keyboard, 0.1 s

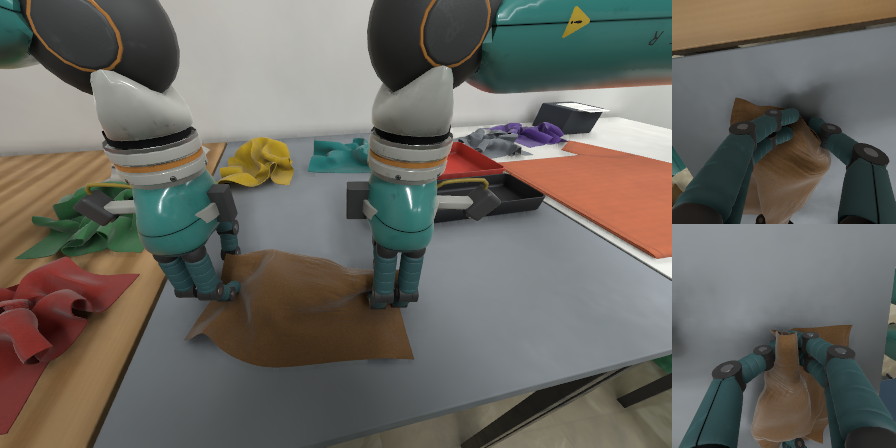R 56 231 180, 0 100 -1, 1 -1 -100, 2, tips 0 -9 146, 12 9 147, -12 11 147. L -134 232 177, 0 100 -1, -2 1 100, 14, tips 0 36 145, 12 8 143, -12 3 143. Base. Head -12 38. Camera 248, 0 61 79, 100 0 0

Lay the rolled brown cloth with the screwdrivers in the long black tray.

R> x2 L> x13 thumb 0 -4 -1 middle 0 2 0
